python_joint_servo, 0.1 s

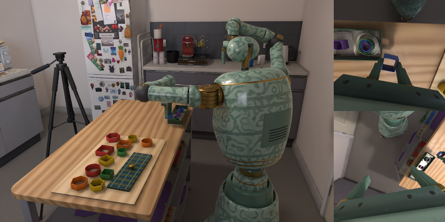R joints 150 34 -91 101 -96 135 -157, 388 -140 394, 0 0 -100, 0 100 0, 110. L joints 105 55 -95 113 123 -105 129, 482 254 79, -1 0 -100, -62 78 1, 36. Torso joints 225. Base. Camera -877 953 695, 83 -42 -36, -46 -89 -2
right.servo_j([2.624, 0.599, -1.586, 1.765, -1.669, 2.352, -2.740])
right.gripper.move(0.110)
left.servo_j([1.828, 0.961, -1.652, 1.967, 2.144, -1.834, 2.252])
left.gripper.move(0.036)
torso.move(0.225)
base.move(0.000, 0.000, 0.000)

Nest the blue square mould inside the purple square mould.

left.servo_j([1.829, 0.793, -1.655, 1.822, 2.139, -1.810, 2.324])
left.gripper.move(0.031)
